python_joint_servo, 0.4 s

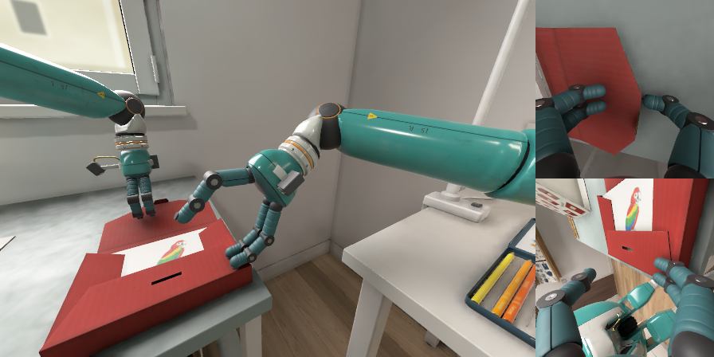R joints 70 34 -46 91 -75 73 -62, 406 71 811, -42 71 -56, 22 -52 -82, 81, tips 0 -49 146, 12 48 147, -12 48 147. L joints 95 56 -83 62 -77 78 53, 583 281 741, -17 -10 -98, 86 48 -20, 46, tips 0 32 129, 12 -31 131, -12 -32 131. Torso joints 402. Base. Head 0 20. Camera 191 0 970, 94 0 -34, 0 -100 0
right.servo_j([1.230, 0.593, -0.805, 1.585, -1.310, 1.282, -1.087])
right.gripper.move(0.081)
right.move_thumb(0.000, -0.049, 0.146)
right.move_index(0.012, 0.048, 0.147)
right.move_middle(-0.012, 0.048, 0.147)
left.servo_j([1.653, 0.983, -1.446, 1.077, -1.338, 1.369, 0.921])
left.gripper.move(0.046)
left.move_thumb(0.000, 0.032, 0.129)
left.move_index(0.012, -0.031, 0.131)
left.move_middle(-0.012, -0.032, 0.131)
torso.move(0.402)
base.move(0.000, 0.000, 0.000)
head.move(0.002, 0.348)

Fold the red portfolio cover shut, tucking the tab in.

right.servo_j([1.215, 0.588, -0.810, 1.571, -1.312, 1.281, -1.105])
right.gripper.move(0.094)
right.move_index(0.012, 0.064, 0.145)
right.move_middle(-0.012, 0.057, 0.147)
left.servo_j([1.672, 1.038, -1.477, 1.218, -1.341, 1.338, 1.011])
left.move_index(0.012, -0.032, 0.131)
